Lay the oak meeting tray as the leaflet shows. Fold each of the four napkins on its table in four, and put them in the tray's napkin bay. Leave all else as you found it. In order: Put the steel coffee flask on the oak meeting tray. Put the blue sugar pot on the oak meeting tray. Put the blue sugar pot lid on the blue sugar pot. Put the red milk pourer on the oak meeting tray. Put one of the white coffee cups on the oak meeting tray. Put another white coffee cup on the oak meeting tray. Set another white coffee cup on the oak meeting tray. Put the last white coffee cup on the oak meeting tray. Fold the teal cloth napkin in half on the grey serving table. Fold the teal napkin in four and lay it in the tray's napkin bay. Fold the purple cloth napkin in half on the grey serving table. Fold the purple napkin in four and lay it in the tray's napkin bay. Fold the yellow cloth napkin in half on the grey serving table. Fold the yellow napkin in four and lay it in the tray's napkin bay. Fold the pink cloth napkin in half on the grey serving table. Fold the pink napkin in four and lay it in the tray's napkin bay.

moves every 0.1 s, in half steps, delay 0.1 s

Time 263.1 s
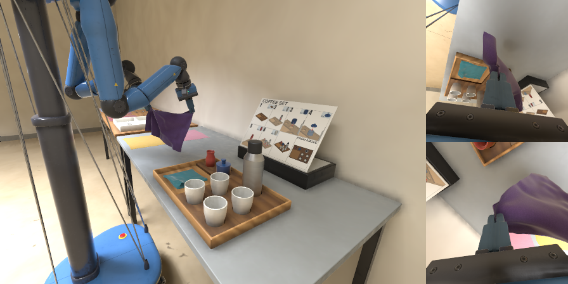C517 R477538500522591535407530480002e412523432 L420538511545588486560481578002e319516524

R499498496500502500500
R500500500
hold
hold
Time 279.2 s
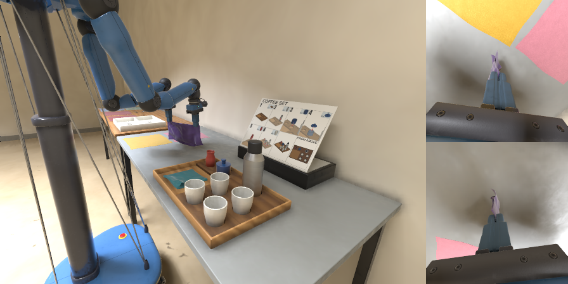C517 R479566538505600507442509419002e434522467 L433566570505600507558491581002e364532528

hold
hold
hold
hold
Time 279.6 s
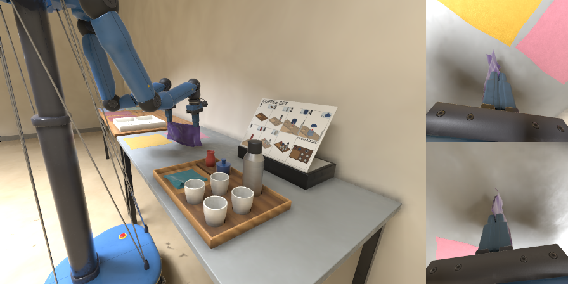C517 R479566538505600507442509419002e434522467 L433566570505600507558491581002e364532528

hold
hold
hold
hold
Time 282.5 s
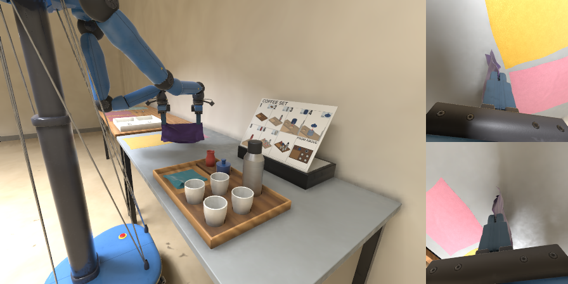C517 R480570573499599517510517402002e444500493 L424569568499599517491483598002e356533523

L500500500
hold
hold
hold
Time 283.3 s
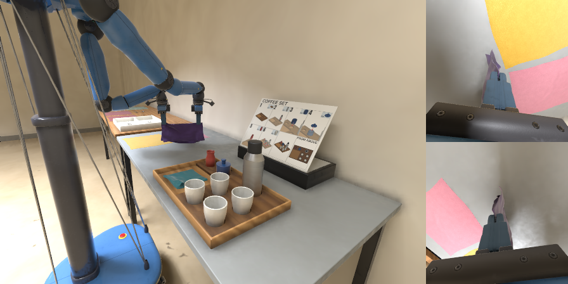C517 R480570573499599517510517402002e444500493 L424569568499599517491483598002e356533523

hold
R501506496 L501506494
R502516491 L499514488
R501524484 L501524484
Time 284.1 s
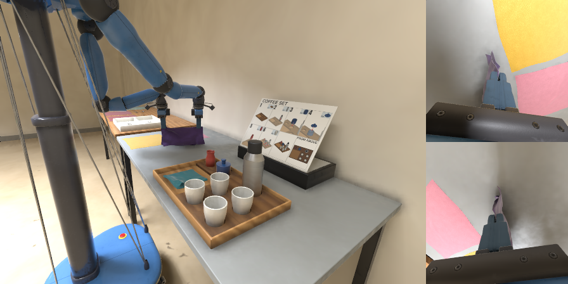C517 R481577567498598519510519402002e443507486 L425577562499598519491481598002e352533521

R505522456511500502500 L505522456510500500500
R505524456511498502500 L505524456510500500500
R505526458511498502500 L505526458510500500500
R504530462511500502500 L504528460511500502500
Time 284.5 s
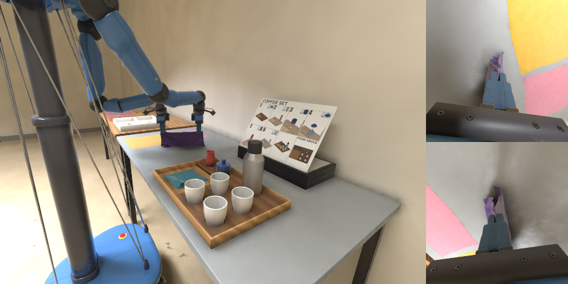C517 R482582558497597526510526404002e440517474 L426582552498596526491474596002e349533521

R504532462513500501500 L502530463511500502500
R503532465513500501500 L503534465513500501500
R503532465512500499500 L503534465513500501500
R505532464512500499500 L504532462510500500500
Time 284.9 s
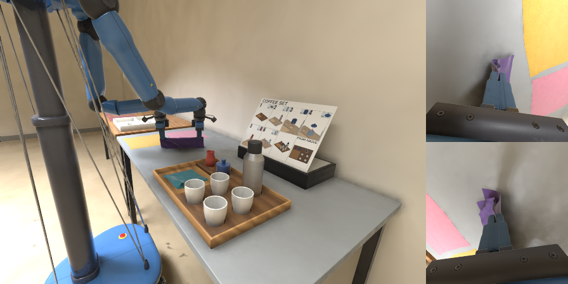C517 R483588550496594534510534406002e438521467 L427588545497594534491466593002e348533521

R504532462513500501500 L503530465510500500500
R503530465513500501500 L503530467511500502500
R503528469511500502500 L503528467510500500500
R504524472508500500500 L504522471508500500500
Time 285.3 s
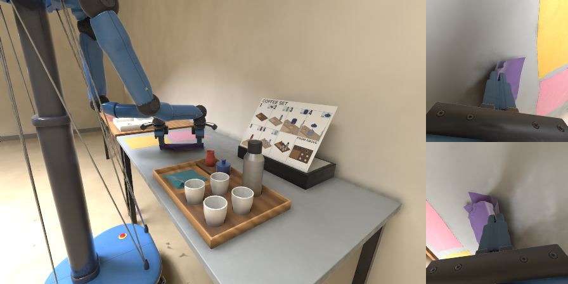C517 R483596542496590543510543410002e435526457 L428596536496590543491456590002e352533522

R503520475506500501500 L503520475506500501500
R501518477506500501500 L501518477504500501500
R502518479 L501518477504500501500
R502516479504500501500 L502514481
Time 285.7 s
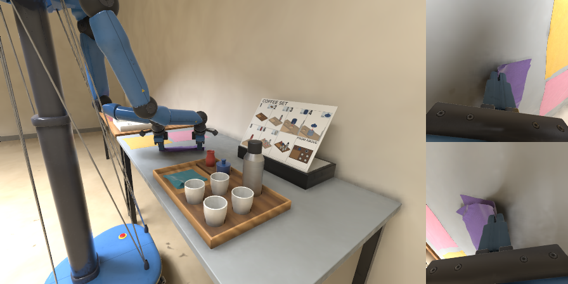C517 R484600537495588547509548413002e433527454 L428600531496588548492452587002e354533521

R503512483 L501510485502500500500
R500506492502500500500 L500506492502500500500
hold
L500500500
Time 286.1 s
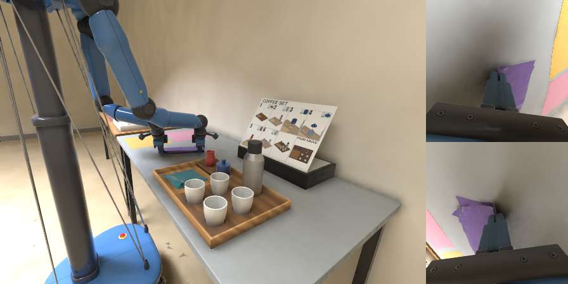C517 R484603533495587549509550414002e433528451 L428603528496587550492450586002e356533521

hold
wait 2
R500500498500500500520 L500498500500500500520
hold
L500500500
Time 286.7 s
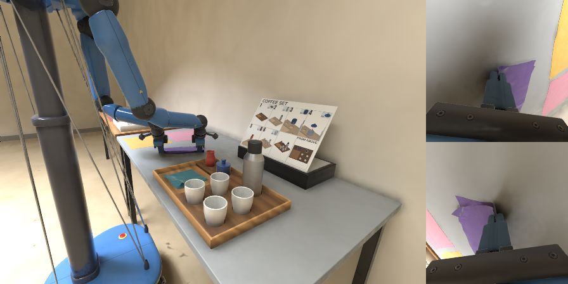C517 R484603533495587549509550414002e432528451 L428603528496587550492450586002e356533521

hold
hold
hold
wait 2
R501494494 L500494492
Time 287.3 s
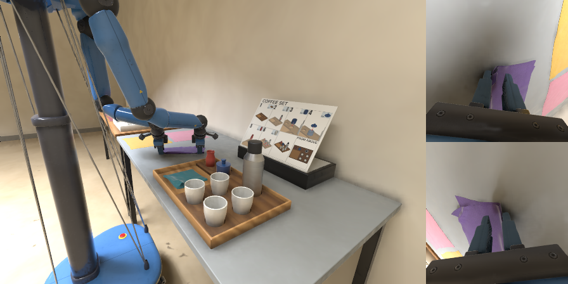C517 R484603533495587549509550414022e432528451 L428603528496587550492450586022e356533521

R501486484 L501488484
R502480473 L503480475
R503474469500502500503 L502474471500500500503
R502468469496506501500 L502470479496506501500
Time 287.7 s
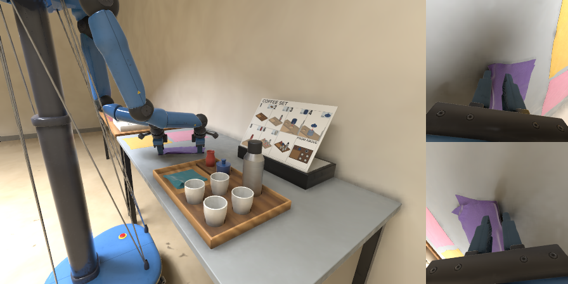C517 R485600529495587549509550414022e430530447 L429600524496587550492450586022e357533520

R498466474492512500507 L503466495492512500507
R493466485487520499500 L505464522487518499500
R489464496484526499505 L505464544484526499505
R487462499482528502500 L505464552482528502500
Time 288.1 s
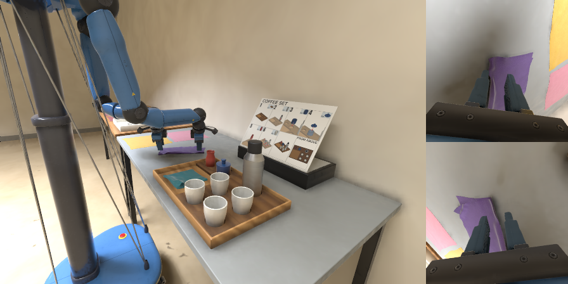C517 R484593524500589545501545411029e426531444 L430593523500589545499455589029e353533522

R488464501482528502503 L509464549482528502503
R487470499484528501500 L512468547484530503500
R485474497484530503500 L512474545486530503500
R483480496487532505500 L513480542488532503500
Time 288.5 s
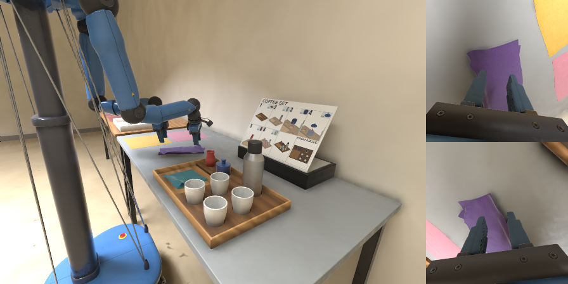C517 R481585524508595530478531408037e424531446 L432585536508595529523470593037e347533522

R483484496489532504503 L515484540491532504500
R480490494491532504500 L516488537493532504500
R478492494491532504500 L518492535493532504503
R478496494493532506500 L519496533493532506500
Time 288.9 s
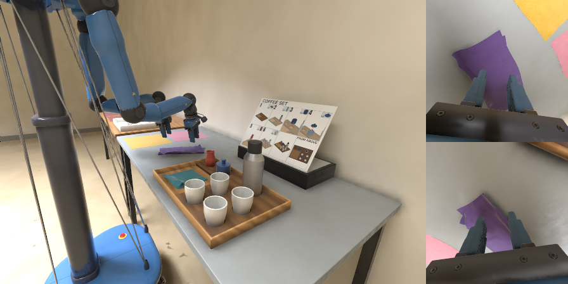C517 R477582523511597519455522414040e423531447 L435582545511598519546478586037e351533521

R478498494495532505500 L521498530495534505500
R476502495493532506500 L520500528495534505500
R475500497493532506500 L522500526495532505500
R476500501495532505500 L522500524495532505500
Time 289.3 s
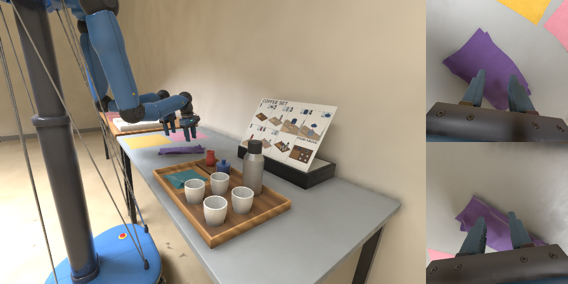C517 R473582522511599513436517425040e422531448 L439581550511599512565483575040e356533522

R476500503495532505500 L521498522497534505500
R476500503495534505500 L523498520497534505500
R474500503495534507500 L522500518497532505500
R475500507497532507500 L522500516495532505500
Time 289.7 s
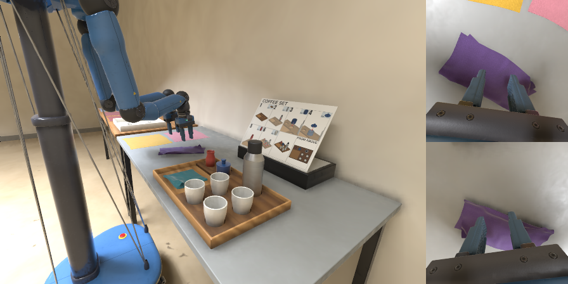C517 R467582522510599506419512443040e422530449 L444581556510599506582488556040e363532525

R475498509497532507500 L522498516497532507500
R476498511497532507500 L521498514497532507500
R476500511497532507500 L521500512497534507500
R476500513497532507500 L521500510499532506500
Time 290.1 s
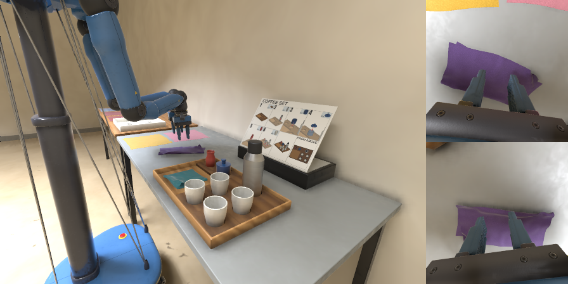C517 R462581524506600502406506465040e422530452 L449581559506600501594494534040e371531529

R480500512499530506500 L518498508499528506500
R484500510499522506500 L513498505499522504500
R489500506499516504500 L509498502501516504500
R495498505500508502500 L504500501500508502500
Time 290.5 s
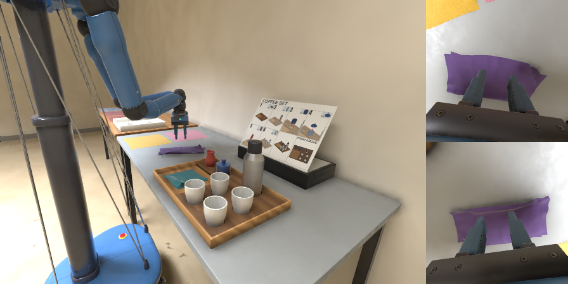C517 R457582527501600499401501487040e423529455 L453581561501600500599499512040e379529532

hold
hold
hold
R500510500 L501508496
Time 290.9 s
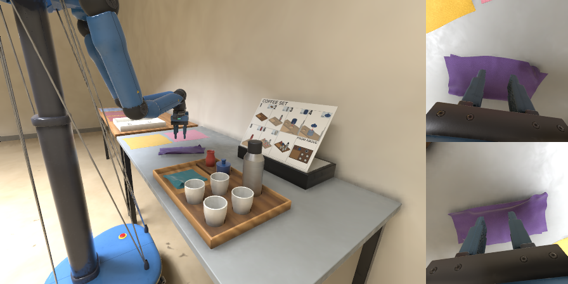C517 R457582527500600500401500490040e423529455 L453581561500600500600500510040e379528532

R502522502 L502520491
R505534503 L503534485
R505544505500498500500 L504544481500498500500
R505552505 L506552480
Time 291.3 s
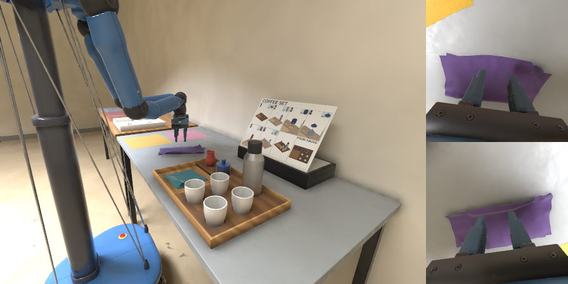C517 R457589528500600499401500489040e423529456 L454588558500600500599500510040e379529531

R505552505 L506552480
R505542505 L505544485
R502532502500498500500 L504534489500498500500
R502526500 L503526493
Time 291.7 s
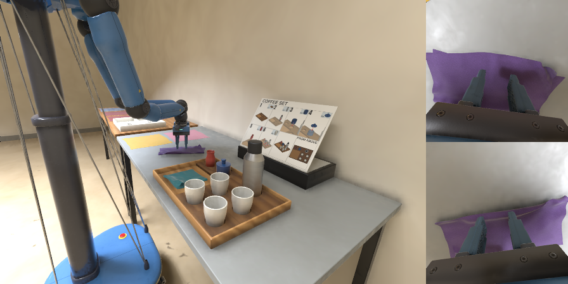C517 R458599529500600499401500488040e424528458 L455599555500600500599500511040e380528530

R500524500 L500524498
R500522500 L498524500
R500522500 L500524500
R500522500 L500522500
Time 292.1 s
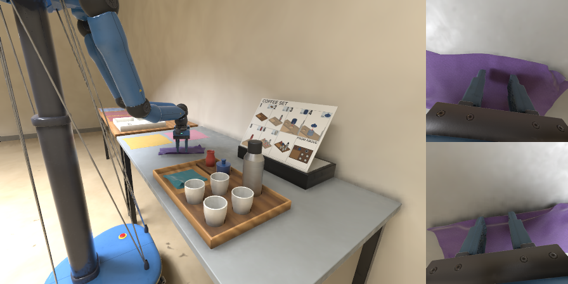C517 R459604529500600499401500488040e425527459 L455603554500600500599500511040e381528531

R500520500 L500518500
L500510500
hold
hold
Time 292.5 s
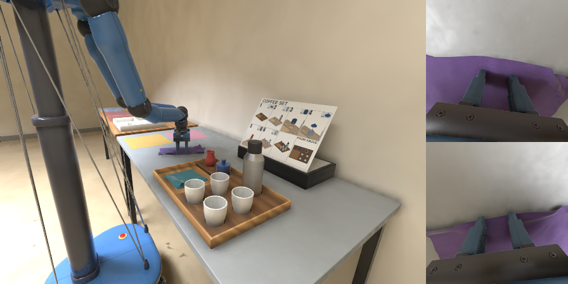C517 R459607529500600499401500488040e425527460 L456607554500600500599500512040e382528531

hold
R500502500500500500492 L500500500500500500491
L500502500
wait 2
R500502500500500500492 L500502500500500500492
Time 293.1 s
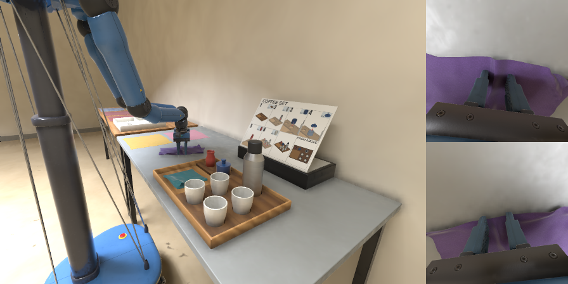C517 R459607529500600500401500488032e425527460 L455607554500600500599500511031e382528531

hold
hold
hold
R500502500500500500493 L500502500500500500493
hold
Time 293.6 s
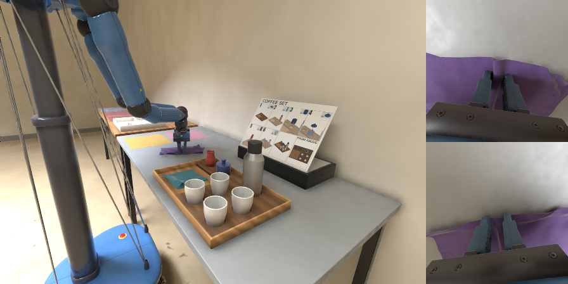C517 R459607529500600500401500488018e425527460 L455607554500600500599500511017e382528531

hold
hold
R500502500500500500495 L500502500500500500495
hold
R500502498500500500497
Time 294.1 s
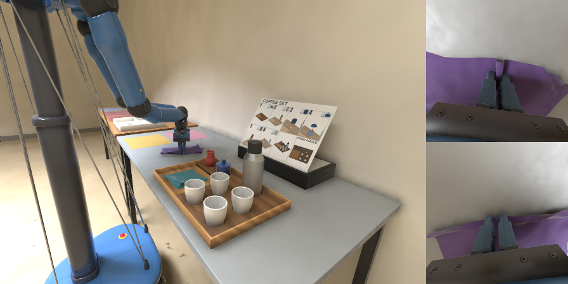C517 R459607529500600500401500488013e425527460 L456607554500600500599500511012e382528531

hold
hold
R500504500500500500497 L500502500500500500496
hold
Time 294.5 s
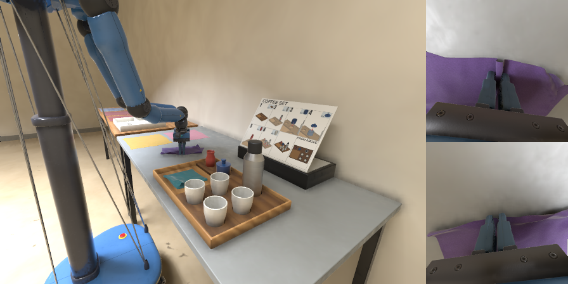C517 R459607529500600500401500488010e425527459 L456607554500600500599500511012e382528531

R500502500498500500505
R500502500498500500495 L500502500500500500495
L500502500500500500495
hold
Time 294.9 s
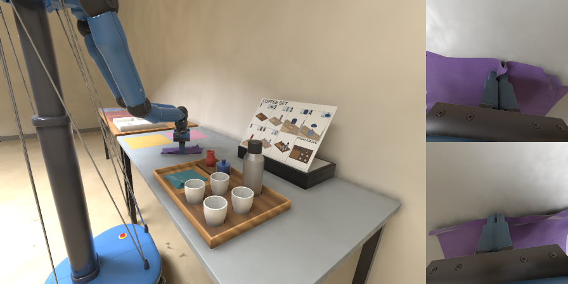C517 R459607529500600500401500488004e425527460 L456607554500600500599500511002e382528531

hold
hold
hold
hold
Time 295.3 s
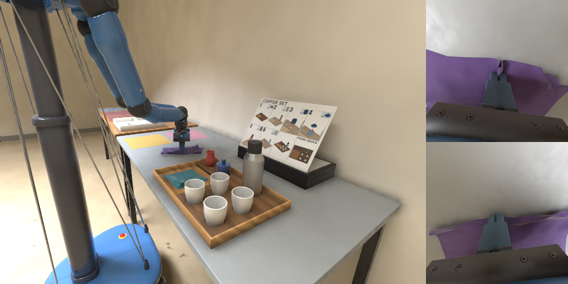C517 R459607529500600500401500488002e425527460 L456607554500600500599500511002e382528531

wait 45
R500496498 L498496500
R500488498 L498488500
R500478500 L500478500
R500474500 L500472500
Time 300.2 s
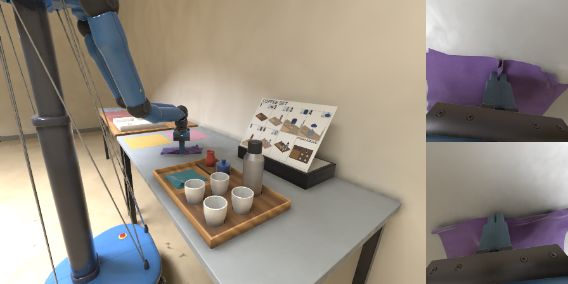C517 R459605529500600499401500488002e425527459 L455605554500600500599500511002e381528531

R500472498 L500472500
R500470500 L500472500
R500470500 L500472500
R500472500 L500472500
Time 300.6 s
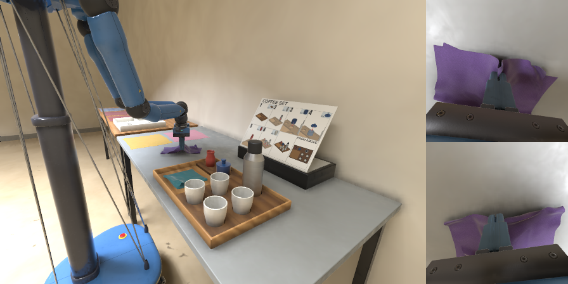C517 R459598529500600500401500488002e424528458 L455598554500600500599500511002e380528530

R500474500 L500472500
R500474500 L500472500
R500476500 L498476500
R500482500 L500482500
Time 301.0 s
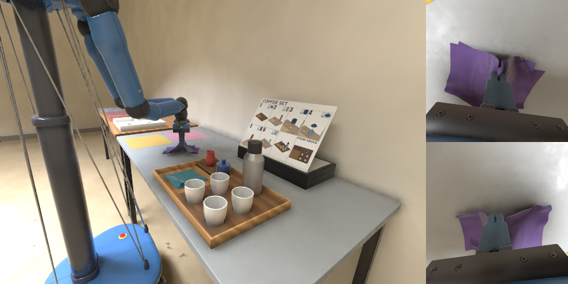C517 R459593529500600500401500488002e424528457 L455592554500600500599500511002e379529530

R500490500 L500490500
hold
hold
hold
R498492500 L500492500500500498500
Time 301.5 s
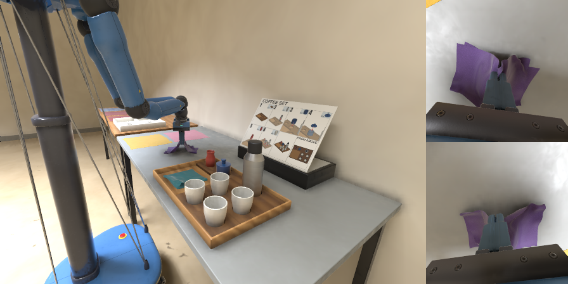C517 R459591529500600499401500488002e424528457 L455591554500600500599500511002e379529530

R498482498502500498500 L500482500
R500470498 L498470500500500498500
R500462498499500496500 L498462500499500496500
R500454500499500496500 L500454500501500496500
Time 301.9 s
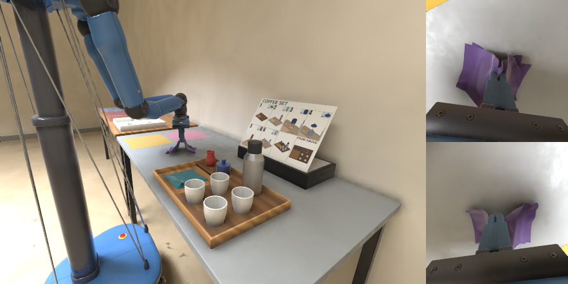C517 R459586529502600500401502488002e424528457 L455586554502600500599498511002e378529530

R500452500501500496500 L500452500501500496500
R500450500501500496500 L500450500501500496500
R500450500499500496500 L500448500501500496500
R504448499499498494500 L502448498501498496500
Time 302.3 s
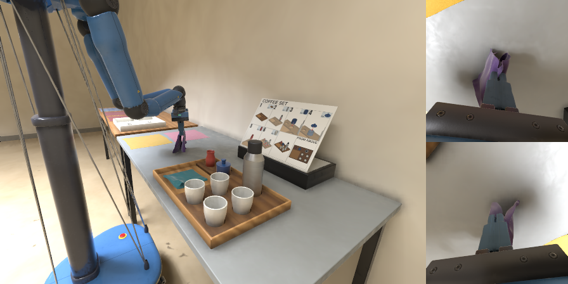C517 R458574529505600501401505488002e423528457 L455573554506600501599494511002e377529529

R509450496501494494500 L503450495499494496500
R517454492501488494500 L507454492501488494500
R528460490501482494500 L512460487501480494500
R538470488501476494500 L515472483501474496500
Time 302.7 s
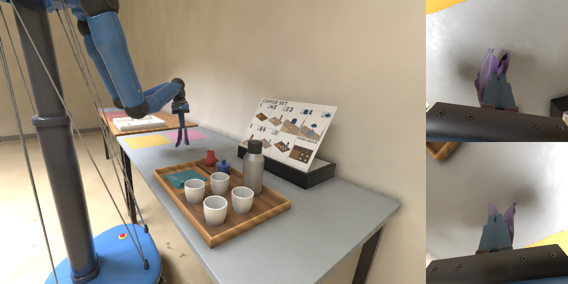C517 R461564528509600502402510481002e423528457 L456564553510599502598490518002e377529529

R542480485501472494500 L520480479503472493500
R544486484503470493500 L519486475503472493500
R542488487503470493500 L517488476501472496500
R537490490501474496500 L516488480501474496500
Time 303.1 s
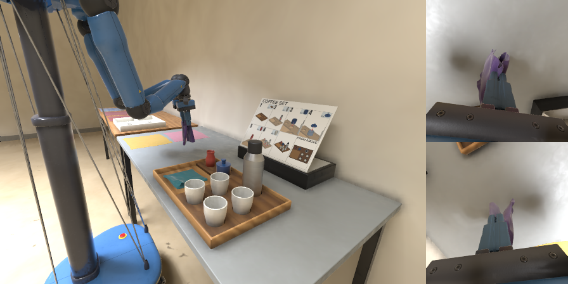C517 R472560525514599506410515458002e426528456 L461560548514599506590485541002e379529528

R531492491501480496500 L515490483501478496500
R523494493501484496500 L512494487502484498500
R515494495502488498500 L506496491502490498500
R508496498 L503498495500494498500
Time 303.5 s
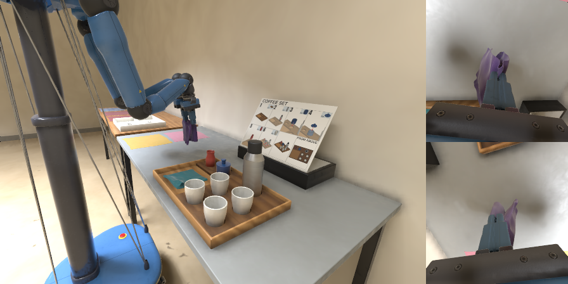C517 R477558523515599509416517448002e427528455 L463558545515598509584483551002e381528527

L500498498500498500500
R500500500
hold
L500500500
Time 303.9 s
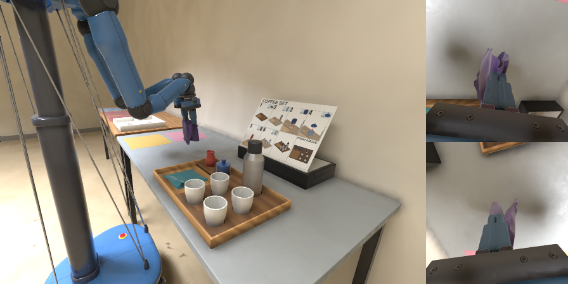C517 R478558523515598509417517447002e428528455 L464558544515598509583482553002e381528526

hold
hold
hold
hold
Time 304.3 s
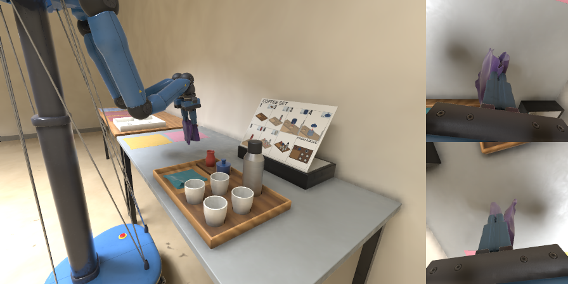C517 R478558523515598509417517447002e428528455 L464558544515598509583482553002e381528526

hold
hold
hold
hold
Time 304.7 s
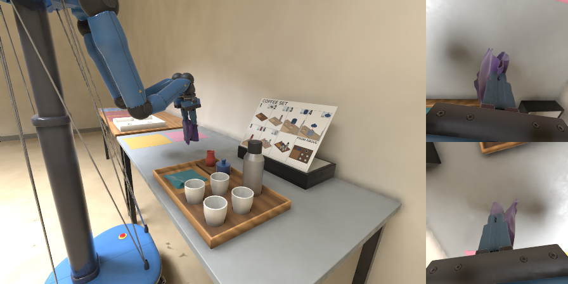C517 R478558523515598509417517447002e428528455 L464558544515598509583482553002e381528526

hold
hold
B498498500
B494494500
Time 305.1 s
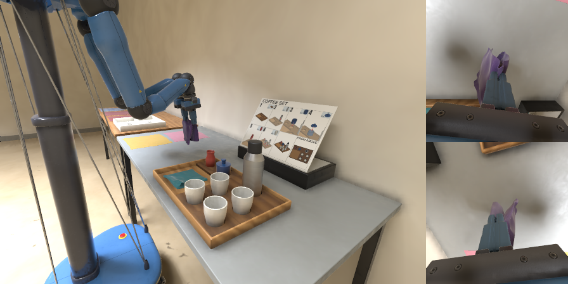C517 R478558523515598509417517447002e427528455 L464558544515598509583482553002e381528526

B488488500
B482481500
B476475500
B472471499
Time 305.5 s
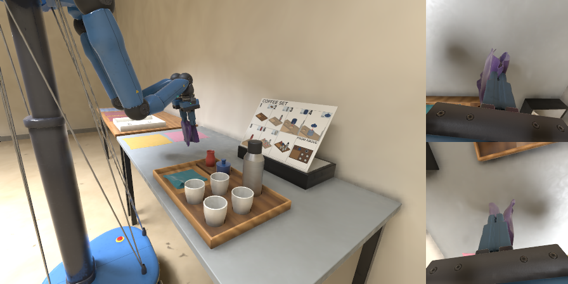C517 R476559516515599509417517447002e426528449 L462559537515598509583483553002e380528520

B469468499
B467466500
B465465500
B465464499
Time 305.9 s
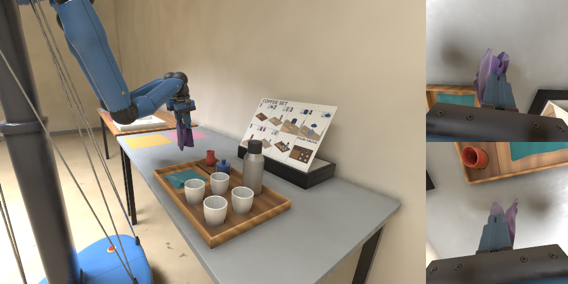C517 R472558494515598509417517447002e422528429 L458558516515598509583482553002e376528501

B466464499
B467466500
B470469500
B474473499
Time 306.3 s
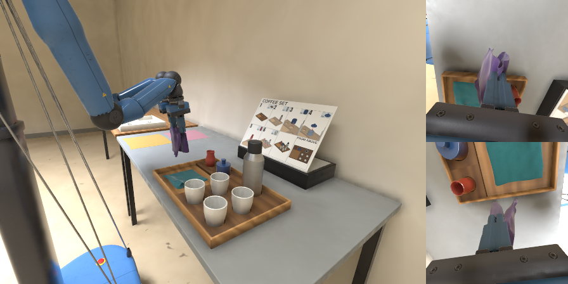C517 R468558473515598509417517447002e418528408 L454558494515598509583482552002e372528479

B478477499
B483483500
B489489500
B495495500
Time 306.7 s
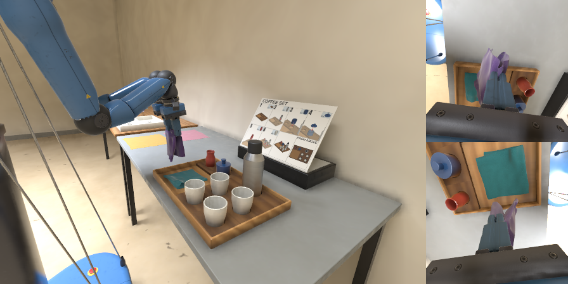C517 R465558459515598509417518447002e415528392 L451558480515598509583482552002e368528463

hold
hold
hold
hold
